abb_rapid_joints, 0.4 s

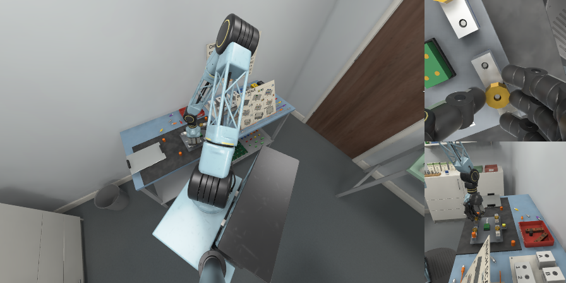R joints 76 49 35 130 -76 27 -100, 398 -337 84, 0 0 -100, -54 84 0, 25, tips 0 -22 175, 30 15 176, 0 26 179, -30 17 177. Torso joints 628. Base. Camera -24 140 968, 28 -50 -82, -87 -50 0
MoveAbsJ [76.2,49.2,35.4,129.6,-75.6,26.7,-100.1], vmax, fine, tool0;
g_MoveTo 24.9;
Set_thumb [0.0,-22.4,175.0];
Set_index [30.3,14.9,176.3];
Set_middle [0.0,25.7,178.6];
Set_ring [-30.3,16.7,176.7];
Set_torso [627.7];
Set_base [0.0,0.0,0.0];

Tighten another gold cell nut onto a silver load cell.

MoveAbsJ [70.4,46.4,28.5,129.7,-70.3,21.3,-61.0], vmax, fine, tool0;
g_MoveTo 8.6;
Set_thumb [0.0,-15.9,172.8];
Set_index [30.3,14.6,176.2];
Set_middle [0.0,16.7,176.4];
Set_ring [-30.3,17.3,176.0];
Set_base [0.1,-0.1,0.0];
